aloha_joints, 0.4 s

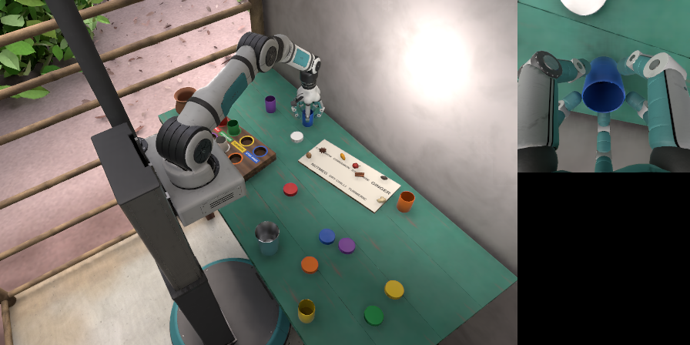R joints -26 72 58 0 50 -27, 674 296 59, -1 0 -100, 61 79 -1, 60, tips 0 -37 147, 36 -12 147, 22 31 146, -23 31 146, -36 -12 147. Torso joints 890. Base. Camera -66 -694 1123, 28 59 -76, 86 -51 -9
[-0.447, 1.262, 1.017, 0.004, 0.868, -0.473, 0.38, 0.000, -0.037, 0.147, 0.036, -0.012, 0.147, 0.022, 0.031, 0.146, -0.023, 0.031, 0.146, -0.036, -0.012, 0.147, 0.890, 0.000, 0.000, 0.000]

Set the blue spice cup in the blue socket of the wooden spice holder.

[-0.448, 1.269, 1.014, 0.004, 0.861, -0.473, 0.28, 0.000, -0.029, 0.147, 0.027, -0.008, 0.147, 0.018, 0.024, 0.146, -0.018, 0.025, 0.146, -0.028, -0.009, 0.147, 0.890, 0.000, 0.000, 0.000]
